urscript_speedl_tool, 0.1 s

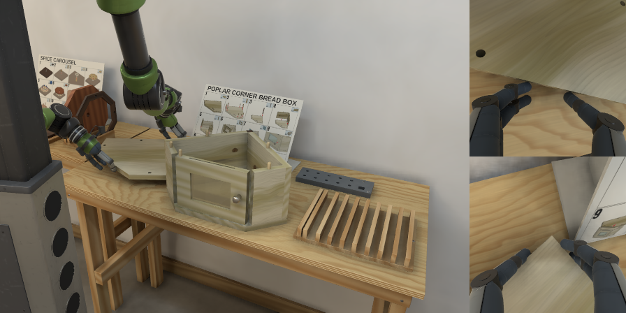R -224 616 1474, 27 93 25, 79 -7 -60, 53, tips 0 -36 145, 12 28 146, -12 41 147. L -441 627 1254, 35 88 34, 79 -8 -61, 49, tips 0 33 145, 12 -33 146, -12 -33 147. Base. Camera 654, 1 42 91, 100 -2 0

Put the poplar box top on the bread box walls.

speedl(in_tool([0.003, 0.003, -0.003, 0.00, 0.00, 0.00]), a=5) # right
rq_move(182) # right
set_thumb([0.000, -0.056, 0.029]) # right
set_index([0.000, 0.045, 0.013]) # right
set_middle([0.000, 0.045, 0.014]) # right
speedl(in_tool([0.003, 0.000, -0.002, 0.00, 0.00, 0.00]), a=5) # left
rq_move(151) # left
set_thumb([0.000, 0.000, 0.000]) # left
set_index([0.000, 0.000, 0.000]) # left
set_middle([0.000, 0.000, 0.000]) # left
set_base([0.000, 0.000, 0.00])
